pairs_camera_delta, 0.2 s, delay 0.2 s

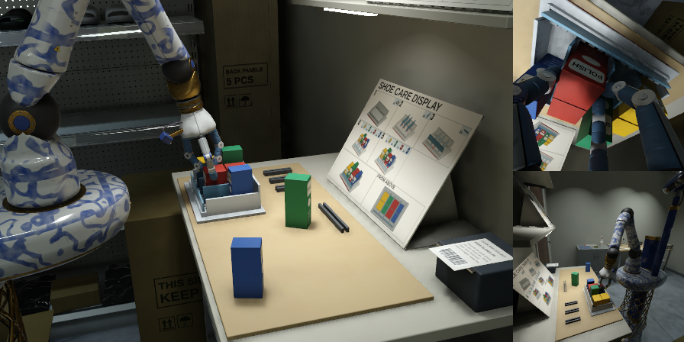R -114 -10 1263, 25 89 37, -22 -32 92, 38, tips 0 -57 146, 10 6 146, -10 6 146. Base. Camera 1388, -4 -94 -35

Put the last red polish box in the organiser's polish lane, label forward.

position x=+0 y=+1 z=+0 rotation rx=+0.0 ry=+0.1 rz=+0.0 grip=-4 thumb thumb_x=+0 thumb_y=+1 thumb_z=+0 index index_x=+0 index_y=-1 index_z=-1 middle middle_x=+0 middle_y=-1 middle_z=-1 | base forward=+0 left=+0 turn_left=+0.0
